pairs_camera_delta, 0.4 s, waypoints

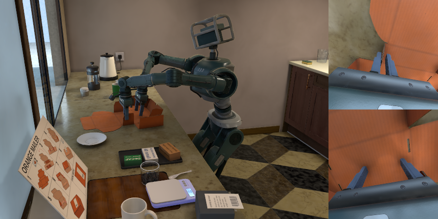R -165 13 1933, -18 95 27, -37 -32 87, 90. L -220 44 1743, -1 94 34, -37 -32 87, 13. Base. Camera 692, 0 -94 -34

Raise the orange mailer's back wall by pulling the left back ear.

R: position x=+2 y=+18 z=+6 rotation rx=+0.4 ry=+0.4 rz=-1.0 | L: position x=-1 y=+2 z=+0 rotation rx=+0.4 ry=+0.1 rz=-0.2 grip=-13 | base forward=+0 left=+0 turn_left=+0.0
